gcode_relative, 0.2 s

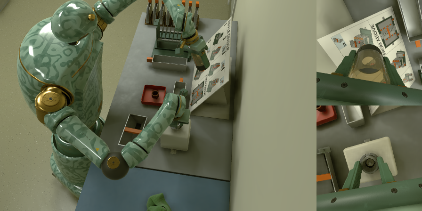R 529 -90 143, 1 32 -95, 100 -4 0, 35. L 598 145 264, 41 -7 -91, -70 62 -36, 56. Base. Camera 616 -854 1238, -13 60 -79, 98 18 -2

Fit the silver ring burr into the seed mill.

T1 G91 G1 X0.0 Y0.8 Z-4.4 A0.0 B0.0 C0.0 S25.8
T2 G91 G1 X0.0 Y0.0 Z0.0 A0.0 B0.0 C0.0 S50.6
